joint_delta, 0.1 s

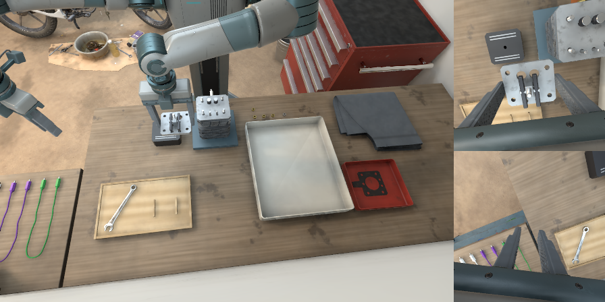R joints 126 66 -115 94 -76 97 -123, 559 -511 226, 0 0 -100, 52 85 0, 33. L joints 112 -3 -100 82 -68 82 -99, 554 -146 197, 1 -1 -100, 2 100 -1, 96. Torso joints 670. Base. Camera 973 -44 813, -43 7 -90, 12 99 2

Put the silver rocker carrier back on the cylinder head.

R500500500501500500500500 L533589514636518499550483 B500500500
